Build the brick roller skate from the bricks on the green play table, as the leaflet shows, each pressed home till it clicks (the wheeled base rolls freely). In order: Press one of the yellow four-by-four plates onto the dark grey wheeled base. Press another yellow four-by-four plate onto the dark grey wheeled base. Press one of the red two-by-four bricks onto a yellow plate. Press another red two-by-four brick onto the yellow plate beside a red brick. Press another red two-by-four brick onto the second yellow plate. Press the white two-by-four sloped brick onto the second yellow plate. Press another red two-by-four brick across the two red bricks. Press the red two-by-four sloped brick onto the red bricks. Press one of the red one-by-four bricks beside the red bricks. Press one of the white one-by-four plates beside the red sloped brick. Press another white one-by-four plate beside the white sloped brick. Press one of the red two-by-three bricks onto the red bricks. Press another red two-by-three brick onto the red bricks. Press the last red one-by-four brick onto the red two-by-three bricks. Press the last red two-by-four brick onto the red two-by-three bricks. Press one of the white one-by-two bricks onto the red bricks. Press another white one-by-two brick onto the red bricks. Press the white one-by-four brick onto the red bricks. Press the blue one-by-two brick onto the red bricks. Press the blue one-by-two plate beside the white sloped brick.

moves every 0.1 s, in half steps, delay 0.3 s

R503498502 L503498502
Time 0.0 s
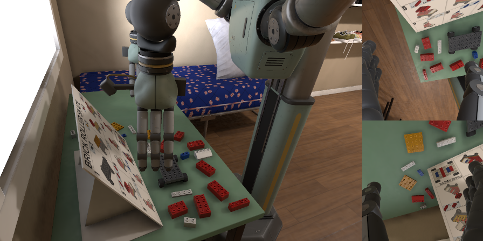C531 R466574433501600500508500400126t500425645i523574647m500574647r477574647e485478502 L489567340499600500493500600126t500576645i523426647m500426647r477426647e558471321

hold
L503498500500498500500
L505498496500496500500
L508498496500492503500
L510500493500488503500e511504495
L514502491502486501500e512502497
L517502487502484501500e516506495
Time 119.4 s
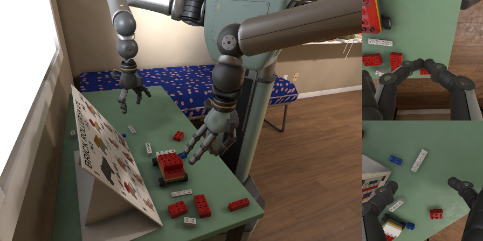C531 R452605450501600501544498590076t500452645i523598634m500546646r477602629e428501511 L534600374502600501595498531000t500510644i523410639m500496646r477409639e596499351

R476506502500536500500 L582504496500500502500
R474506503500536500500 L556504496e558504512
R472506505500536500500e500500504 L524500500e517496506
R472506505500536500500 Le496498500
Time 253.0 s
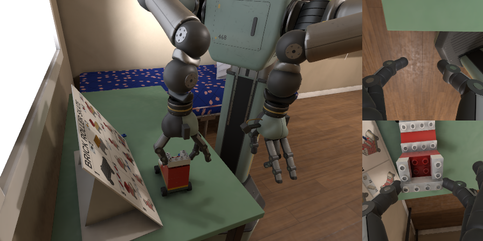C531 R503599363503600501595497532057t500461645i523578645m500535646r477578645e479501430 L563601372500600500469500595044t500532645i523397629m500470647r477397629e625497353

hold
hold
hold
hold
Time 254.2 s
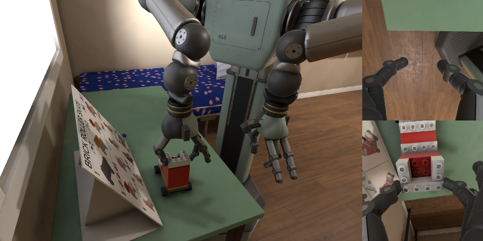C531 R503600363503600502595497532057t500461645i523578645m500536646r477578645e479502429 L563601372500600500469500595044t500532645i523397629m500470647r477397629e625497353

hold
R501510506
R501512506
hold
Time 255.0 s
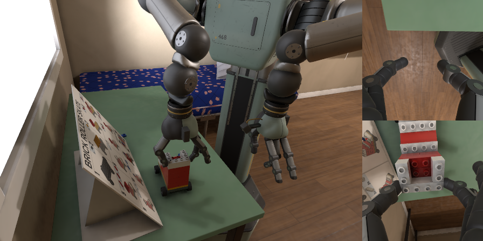C531 R503601363503600501595497532057t500461645i523578645m500535646r477578645e479502429 L563601372500600500469500595044t500532645i523397629m500470647r477397629e625497353

R501504506t500511498m500484497
R501502506t500499500m500500501
R500500504
Rm500500501
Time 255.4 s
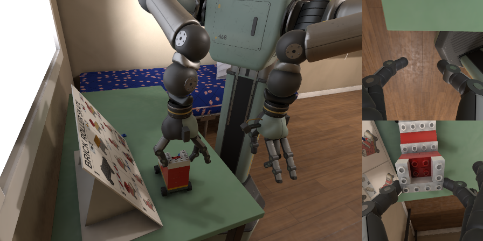C531 R503601363503600502595497532057t500461645i523578645m500536646r477578645e480502429 L563601372500600500469500595044t500532645i523397629m500470647r477397629e625497353

R500496504t500499500m500500499
R500486504t500498500m500501499
R500474504t500494500i500506497m500506499r500506497
R500464504t500492500i500513493m500508500r500514492
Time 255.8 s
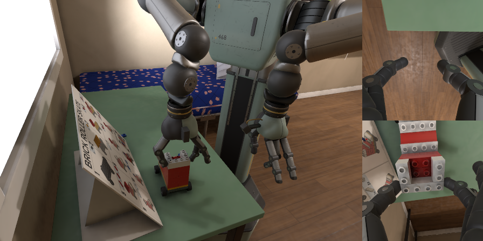C531 R502601363503600502595496532061t500459645i523578645m500538647r477578645e479502429 L563601372500600500469500595044t500532645i523397629m500470647r477397629e625497353

R500462504t500494500i500514492r500514492
R500476502t500498500i500513491m500503500r500513491
Ri500511492m500501500r500511492
Rr500509493
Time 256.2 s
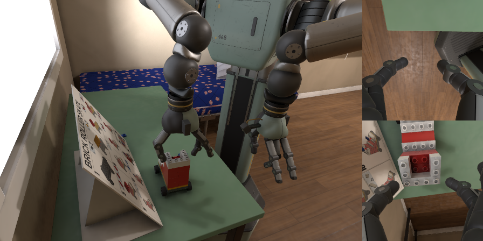C531 R503595363503600502595497532073t500453645i523586641m500544646r477586641e479499430 L563601372500600500469500595044t500532645i523397629m500470647r477397629e625497353

Ri500505497r500507495
R498498504i500504497
Rt500496501m500504501
Rt500488503i500501499m500513502
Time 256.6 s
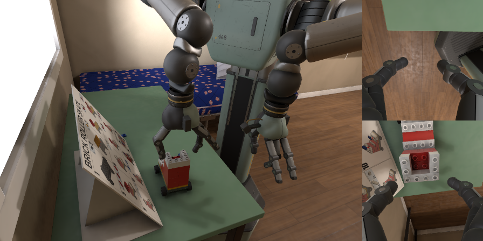C531 R503593363503600502595496532076t500452645i523599632m500546646r477599632e479498430 L563601372500600500469500595044t500532645i523397629m500470647r477397629e625497353

Rt500480502i500503497m500522501
Rt500477499m500523499r500501499
Rm500516498
hold
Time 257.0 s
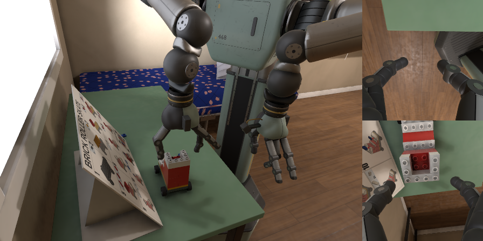C531 R503593363503600502595496532091t500445647i523600632m500554648r477602630e479498430 L563601372500600500469500595044t500532645i523397629m500470647r477397629e625497353

Rt500495499
hold
R501496506t500501500i500502498m500498500
R502484520498498500500t500506500m500495500
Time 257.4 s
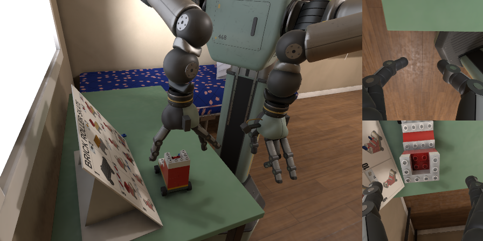C531 R503593363503600502595496532126t500427645i523600631m500574647r477603629e479498430 L563601372500600500469500595044t500532645i523397629m500470647r477397629e625497353

R504472540498496500500t500509500m500492500
R505478570500492500500t500510500m500490500
R508490594500490500500t500510499i500503497m500490499
R509496606500488500500t500508499m500489499e438482547
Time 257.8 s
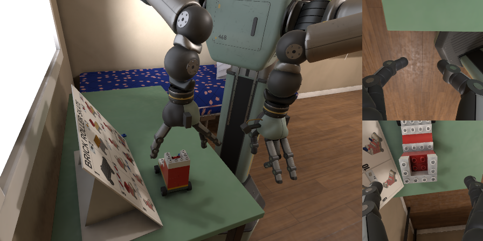C531 R503591366503600501594497533123t500429646i523600632m500570647r477603629e477497431 L563602372500600500469500595044t500532645i523397629m500470647r477397629e625497353

R509498610500488500500t500506499m500490500
R511504609500488500500t500505499m500489500
R510516601500488500500t500506500m500489500
R508548578500488500500t500508500m500488495
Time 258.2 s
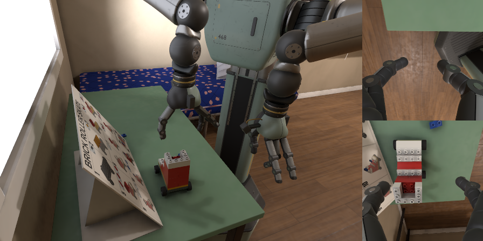C531 R505589386503600501591497540099t500440645i523599632m500556646r477603629e464492441 L563601372500600500469500595044t500532645i523397629m500470647r477397629e625497353

R505580548502488500500t500509500m500489491
R502598522502488500500t500509500m500489487
R501600506500488500500t500509497m500490489e508556479
R500588502500490500500t500509494m500490493
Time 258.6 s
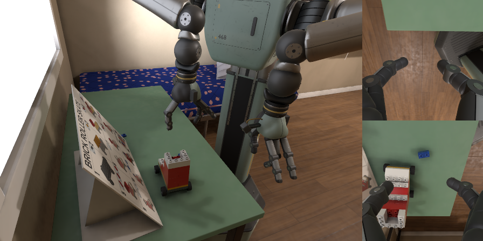C531 R507597405502600501588498548078t500446645i523599632m500542644r477603629e454494448 L563601372500600500469500595044t500532645i523397629m500470647r477397629e626497353

R500564502498494500500t500509491m500490497
R500536504t500509488m500494499
R500510504t500509489m500494500
Rt500509493m500495500
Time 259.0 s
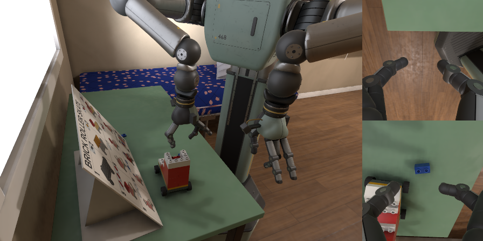C531 R507617406502600502583497555053t500457642i523599633m500529631r477603629e455506445 L563601372500600500469500595044t500532645i523397629m500470647r477397629e625497353

Rt500508497m500495500
Rt500507499
Rt500506500
Rt500506501
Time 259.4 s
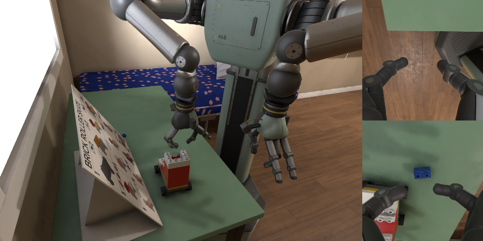C531 R507620406502600501583498555034t500469629i523599633m500521631r477603629e456509444 L563601372500600500469500595044t500532645i523397629m500470647r477397629e625497353

Rt500504500
Rt500499500
Rt500502498i500502498m500494497r500497502
Rt500502500i500504497m500501500r500499500
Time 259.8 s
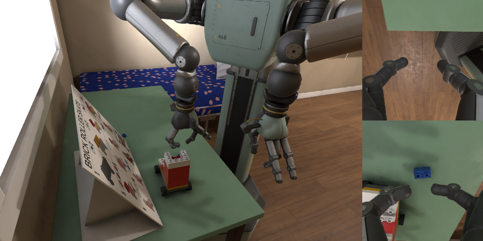C531 R507620406502600501583498555025t500476629i523599633m500519631r477603629e456509444 L563601372500600500469500595044t500532645i523397629m500470647r477397629e625497353

R500500502m500501500r500501500
R500514504500498500500m500503501
R500532504502498500500t500501500
R502540504
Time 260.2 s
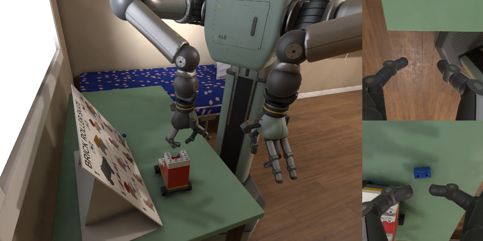C531 R507620406502600501583498555022t500478629i523600632m500517630r477601630e456509444 L563601372500600500469500595044t500532645i523397629m500470647r477397629e625497353

R502540504
R500534504
R498524504
R500512502
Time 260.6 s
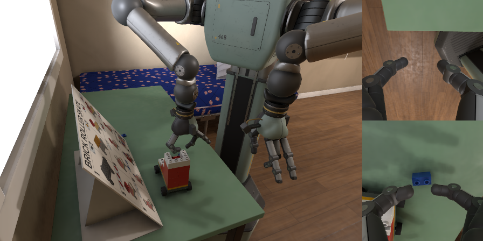C531 R507627406502600502583497556023t500479629i523602629m500519630r477603629e457513443 L563601372500600500469500595044t500532645i523397629m500470647r477397629e625497353

R500508504
Rt500499501m500501501
Rt500501501i500499501m500497500r500499501
Rt500502500i500496503m500496499r500495504
